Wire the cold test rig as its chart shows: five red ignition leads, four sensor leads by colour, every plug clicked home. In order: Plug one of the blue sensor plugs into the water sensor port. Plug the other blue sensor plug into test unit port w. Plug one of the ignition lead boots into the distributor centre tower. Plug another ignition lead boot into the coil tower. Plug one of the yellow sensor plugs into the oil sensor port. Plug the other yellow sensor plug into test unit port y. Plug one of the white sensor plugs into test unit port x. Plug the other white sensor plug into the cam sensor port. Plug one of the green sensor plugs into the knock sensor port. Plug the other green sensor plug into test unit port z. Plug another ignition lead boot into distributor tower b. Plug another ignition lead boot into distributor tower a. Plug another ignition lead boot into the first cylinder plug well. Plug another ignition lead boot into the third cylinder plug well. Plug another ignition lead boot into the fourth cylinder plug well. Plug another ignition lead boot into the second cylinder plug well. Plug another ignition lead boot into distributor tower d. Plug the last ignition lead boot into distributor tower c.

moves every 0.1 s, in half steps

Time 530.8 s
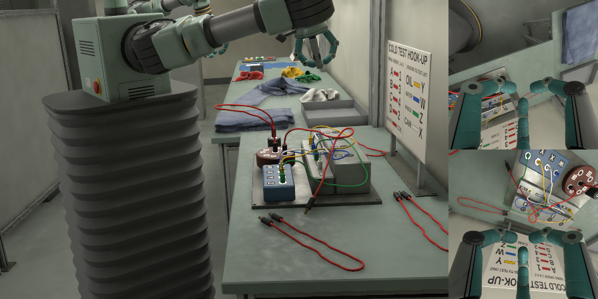C517 R561544572524597509517487598022t500481633i516509632m484509633e539500498 L489543697520597517482487597025t500521633i518489633m482490632e415504717

B508540439
B509544433
B510548427
B512551422
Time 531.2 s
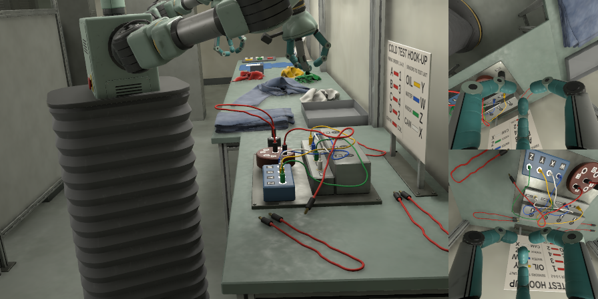C517 R551544562525597504537487592022t500481633i516509632m484509633e518500495 L507543700523597512503487599025t500521633i518489633m482490632e437504733

B512554417
B513556414
B513557412
B513558411
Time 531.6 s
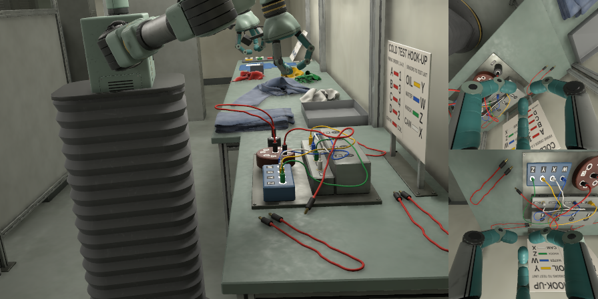C517 R539543554526597497558487581022t500481633i516509632m484509633e491500497 L529544698525597506527487596025t500521633i518489633m482490632e468504747

B513558411
R498498499 B513557412
B513555415
B512553418
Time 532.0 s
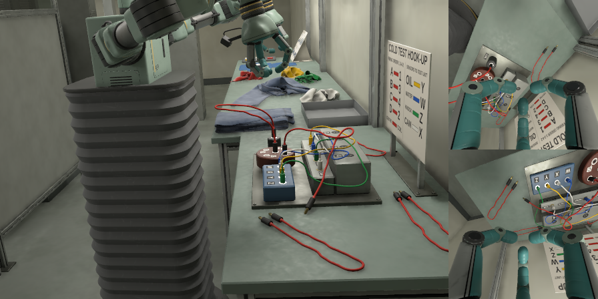C517 R526543550524597492574487566022t500481633i516509632m484509633e463500505 L547544693526597501546487588025t500521633i518489633m482490632e502504753

B511551423
B510547428
B509543434
B508539440
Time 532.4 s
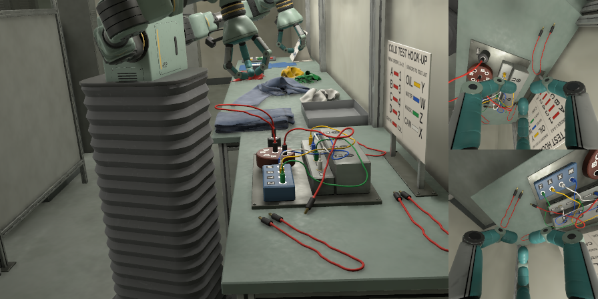C517 R512543548522597486587487548022t500481633i516509632m484509633e443500517 L565544682525597495565487575025t500521633i518489633m482490632e531504752

B507534448
B506528457
B504522466
B502517475
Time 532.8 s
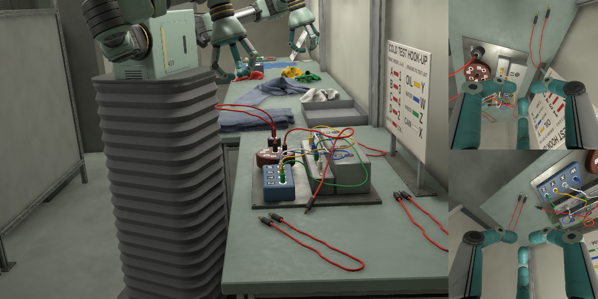C517 R505544548520597484592487538022t500481633i516509632m484509633e431500526 L573544675525597492573487567025t500521633i518489633m482490632e549504748

B501510484
hold
hold
hold
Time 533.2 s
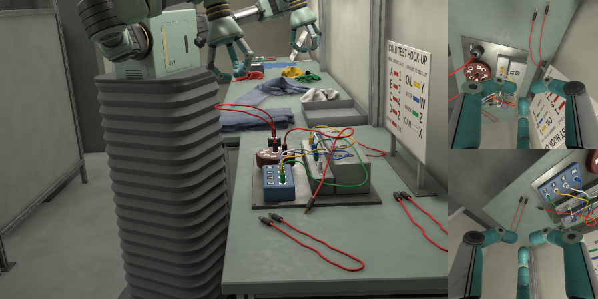C517 R503543548520597484592487536022t500481633i516509632m484509633e428500528 L574543674525597491574487566025t500521633i518489633m482490632e553504747

hold
hold
hold
hold
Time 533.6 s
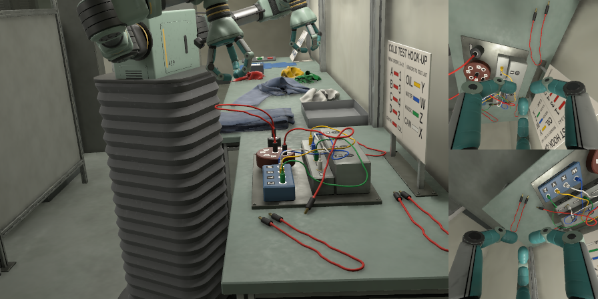C517 R503544547520597484592487536022t500481633i516509632m484509633e429500528 L574544674525597492574487566025t500521633i518489633m482490632e553504747

hold
hold
hold
R497502500 L497502500
R499510502e506516500 L499510502e501516496
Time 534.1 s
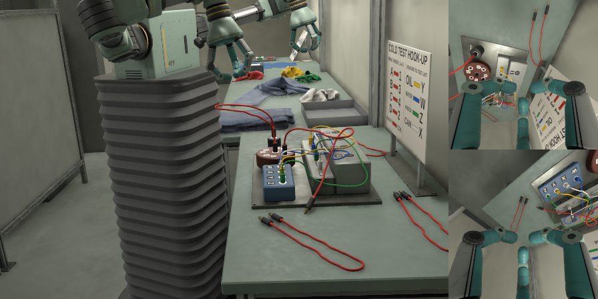C517 R503544548520597484592487536022t500481633i516509632m484509633e429500528 L574544674525597491574487566025t500521633i518489633m482490632e553504747

R499526502e506530500 L499526502e501530496
R497542503e506548500 L497542503e501548496
R499558502e506560500 L499558502e503560497
R497566500e504566498 L497566500e503566497
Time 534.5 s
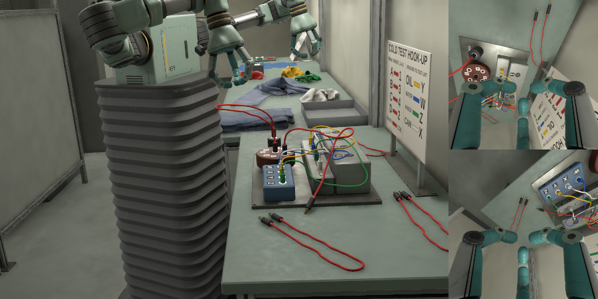C517 R503550548520597484592487536022t500481633i516509632m484509633e429506528 L574550674525597491574487566025t500521633i518489633m482490632e553510747

R497564500e504564498 L497564500e503564497
R496556502e503558500 L497556500e503558497
R497550503e504554501 L499550502e501556496
R497550503e504556501 L497550503e501556496
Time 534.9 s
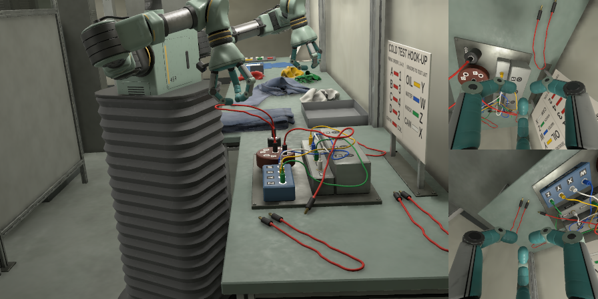C517 R503560548520597484592487536022t500481633i516509632m484509633e429516528 L574560674525597491574487566025t500521633i518489633m482490632e553520747

R499554502e504560501 L497554503e501560496
R499554502e506560500 L497554500e502560494
R499552502e506558500 L497552500e502558494
R499550502e504554501 L497548500e502556494
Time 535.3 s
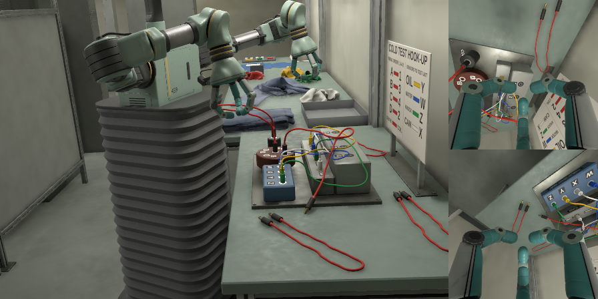C517 R503569548520597484592487536022t500481633i516509632m484509633e429525528 L574569674525597491574487566025t500521633i518489633m482490632e553529747

R497552500e504556501 L499552502e501558496
R497556500e504560501 L499556502e501560496
R497552500e504560501 L499554502e501558496
R499542502e506552502 L497542500e501552496
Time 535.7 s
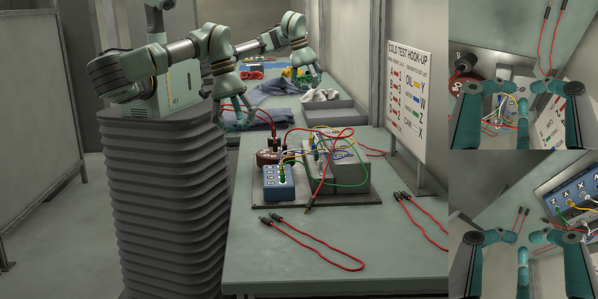C517 R503578548520597484592487536022t500481633i516509632m484509633e429534528 L574578674525597492574487566025t500521633i518489633m482490632e553538747

R499526502e504536501 L497526500
hold
hold
hold
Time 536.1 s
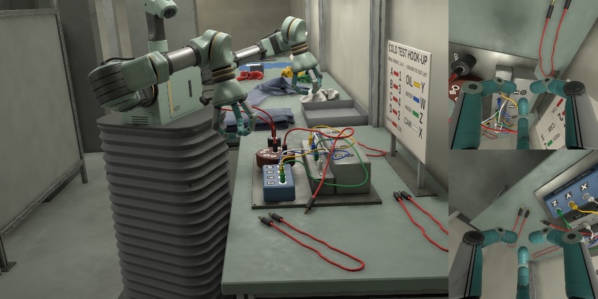C517 R503582548520597484592487536022t500481633i516509632m484509633e429538528 L574582674525597491574487566025t500521633i518489633m482490632e553542747

hold
hold
L503484505503494503500
L511470512509484505500
L529460527516470509500
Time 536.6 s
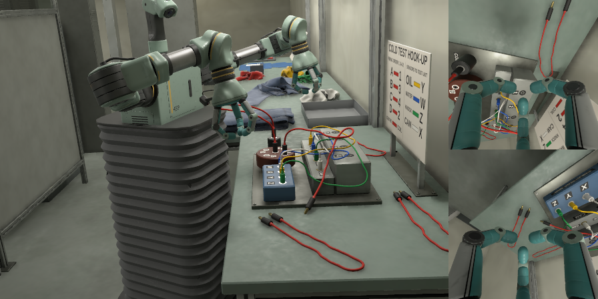C517 R503582548520597484592487536022t500481633i516509632m484509633e429538528 L574580675524597493573487567025t500521633i518489633m482490632e553541746

L548464543525458511500
L564480557531448510500
L573496565532446509500
L578518569533446504500
